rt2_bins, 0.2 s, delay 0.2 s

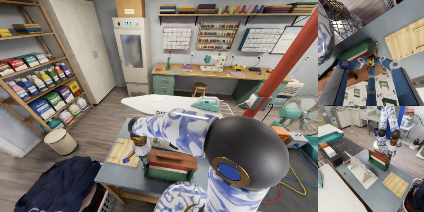R 281 283 1052, 0 0 -100, 87 49 0, 13, tips 0 -15 146, 12 8 146, -12 8 146. Base. Camera 25 163 1625, 77 11 -63, 14 -99 0

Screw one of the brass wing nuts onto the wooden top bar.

0 128 128 128 128 128 128 200 128 122 130 132 131 130 124 130 130 128 128 128
